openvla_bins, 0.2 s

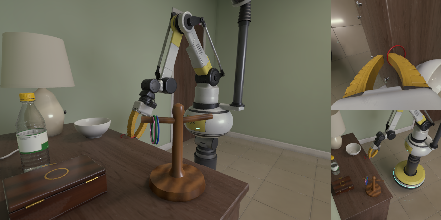R -150 127 789, -30 94 -14, -62 -31 -72, 11. Camera 253, 1 -98 -18

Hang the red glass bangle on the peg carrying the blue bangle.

128 128 128 128 128 128 7
